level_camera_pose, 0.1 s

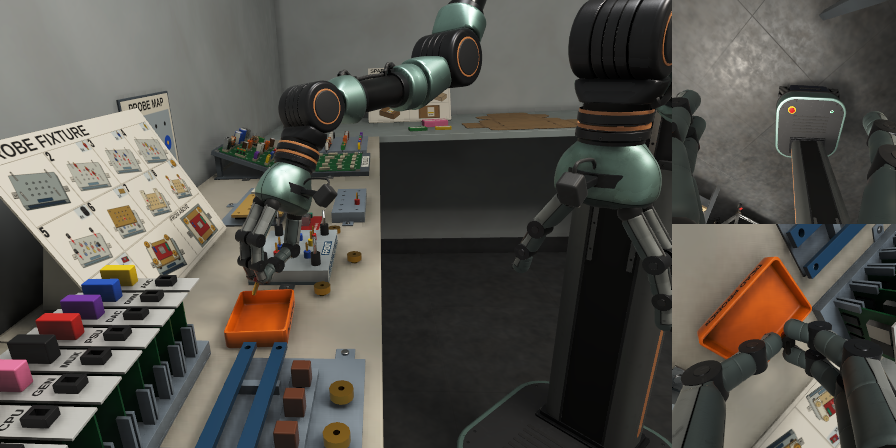R -112 269 560, -32 85 -41, -52 -52 -67, 0, tips 0 -10 144, 12 8 146, -12 6 145. L 249 234 425, 0 100 0, -61 0 79, 126, tips 0 75 145, 12 -74 147, -12 -74 147. Base. Camera 348, -2 35 94, 100 5 0
R472567390468585459448448433000t500500500i500500500m500500500 L562558356500600500439500579126t500500500i500500500m500500500 B500500500

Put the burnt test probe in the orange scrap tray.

R472568390468585459448448433000t500504498i500496498m500497499
